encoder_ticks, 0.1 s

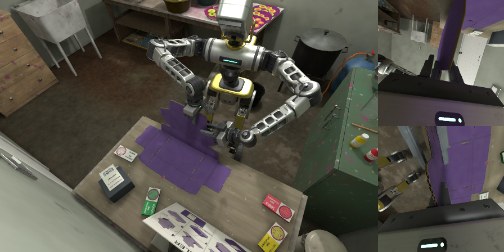R joints 115 19 -106 86 -68 85 -17, 469 -57 243, 4 -1 -100, 98 -18 4, 2. L joints 105 31 -126 82 12 52 71, 481 1 222, -16 -93 -34, 98 -18 3, 34. Torso joints 435. Base. Camera 994 172 969, -54 -27 -80, -39 92 -5
3361,2267,844,3029,1274,3010,1860,2,3248,2399,616,2983,2184,2642,2861,34,435,0,0,2048

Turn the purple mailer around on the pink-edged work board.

3361,2265,844,3027,1274,3011,1859,0,3268,2439,606,2970,2168,2698,2872,34,435,0,0,2048
